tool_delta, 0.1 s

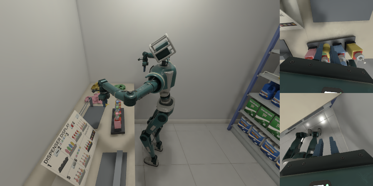R 81 602 1628, 0 100 0, 21 0 98, 22. L -276 674 942, 0 100 -1, 26 1 97, 22. Base. Camera 883, 2 50 87, 100 -4 0

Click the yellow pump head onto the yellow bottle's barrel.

R500500500 L489541472500499504491 B500500500
